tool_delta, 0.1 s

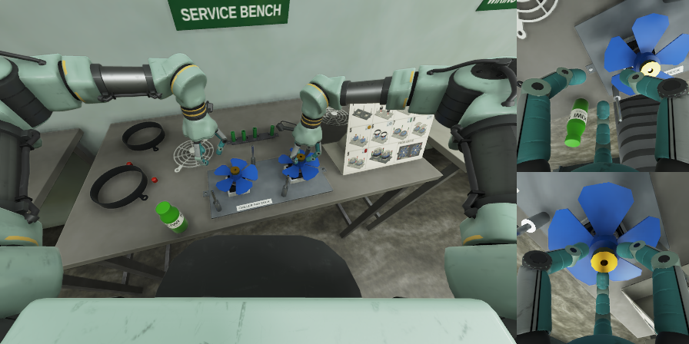R 157 468 438, 0 100 0, 73 0 68, 40, tips 0 -28 146, 24 14 146, -24 14 147. L -163 410 396, 0 100 0, 93 0 36, 48, tips 0 32 146, 28 -16 146, -28 -16 147. Base. Head 0 52. Camera 585, 0 79 62, 100 0 0

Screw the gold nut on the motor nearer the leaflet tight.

R500501499499499425501t500500500i500499500m500500500 L500500500500500500501t500499500i500500500m500500500 B500500500
